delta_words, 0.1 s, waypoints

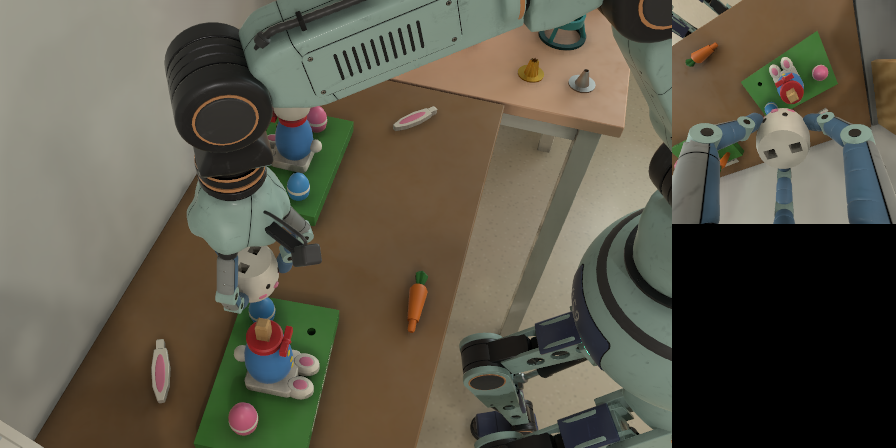R -93 597 401, -1 100 1, -95 0 -30, 51, tips 0 -35 146, 28 17 147, -28 17 146. Base. Camera 807, 0 79 61, 100 0 0

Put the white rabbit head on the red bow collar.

R right 10 down 10 near 25 ccw 9 tipright 1 close 15t500522493i472484486m527484486 B499500500
